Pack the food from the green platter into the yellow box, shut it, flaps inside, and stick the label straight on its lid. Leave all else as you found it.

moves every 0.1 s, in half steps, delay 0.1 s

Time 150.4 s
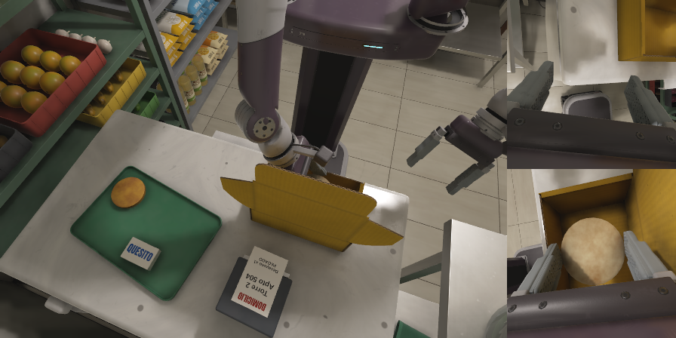C561 R531642316554582481466500406080e503538367 L592640324451580465419473551094e617526358

R502516499
R505536497
R504554499499502498500
R502566501
R499570502
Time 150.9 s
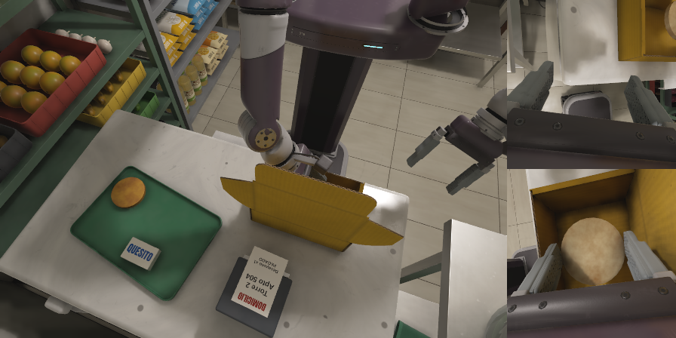C561 R532649315554582480465501406080e504544365 L592640324451580465419473551094e617526358

R499568502
R499552502
R499534502
R499514502
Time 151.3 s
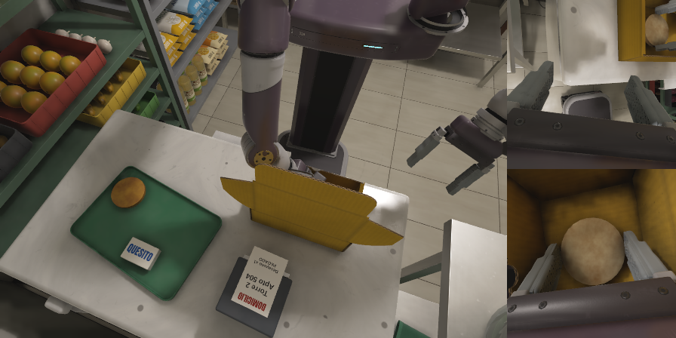C561 R532663315554582480465501406080e503556361 L592640324451580465419473551094e617526358

hold
R499498502
hold
hold
hold
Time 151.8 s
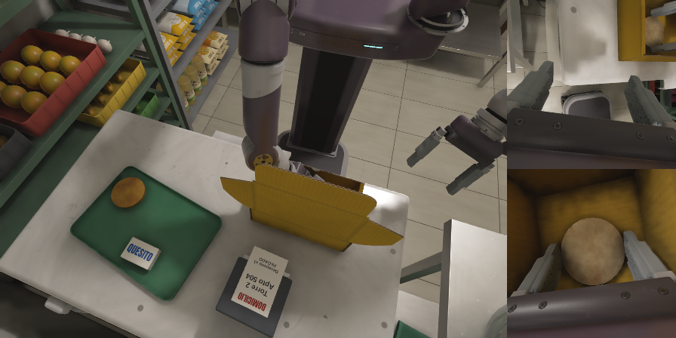C561 R532665315554582480465500406080e503558361 L592640324451580465419473551094e617526358

R499498502500500500514
hold
hold
hold
R499486502
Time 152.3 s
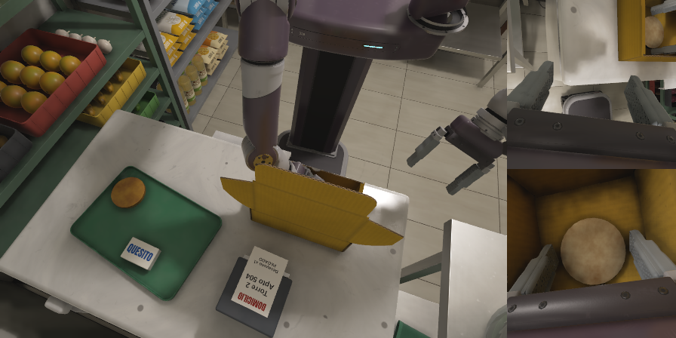C561 R532665315554582480465500406094e503558361 L592640324451580465419473551094e617526358

R499466502
R501440502
R501414502
R488404509500504500500
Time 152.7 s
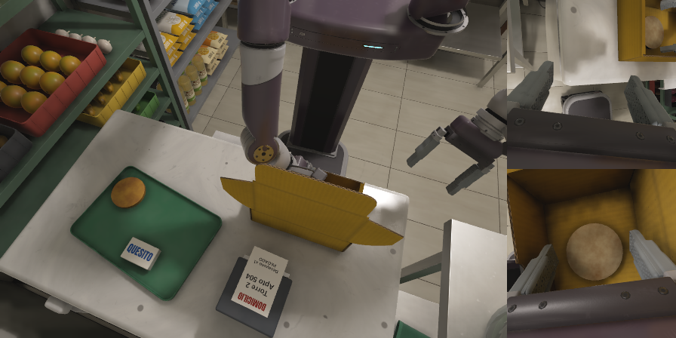C561 R532656315554582480465500406094e503552362 L592640324451580465419473551094e617526358

R468410521500512500500
R445432534500522500500e473426538 Le501500502
R423466546500532500500
R408490552502536499500
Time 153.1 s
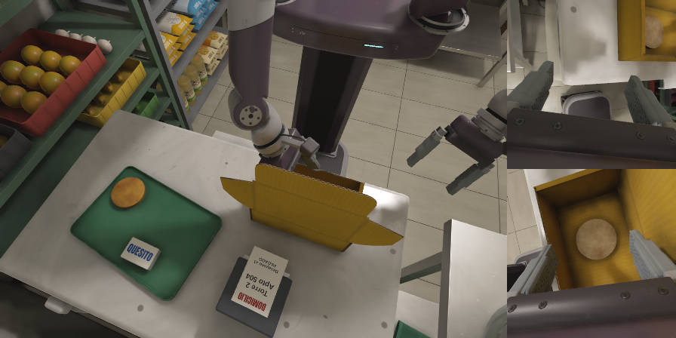C561 R524640320551582473453499412094e501535370 L593640324451580465419473551094e617526358

R404502551502538499500
R400502544501538502500
R393504535501538502500
R388504524502538501500
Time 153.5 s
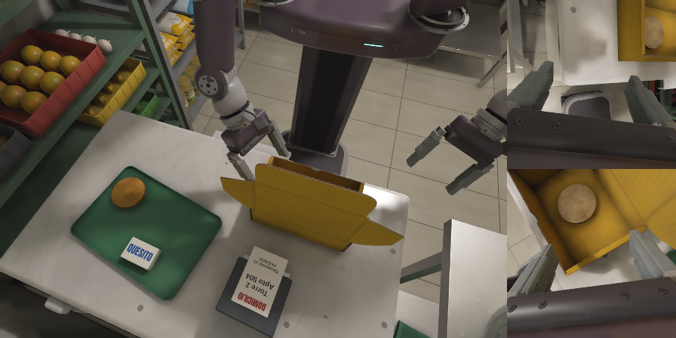C561 R503640329542582460431500428094e490530378 L592640324451580465419473551094e617526358

R388506514502538501500
R384506506501538502500
R382506501501536502500
R383506496501536502500
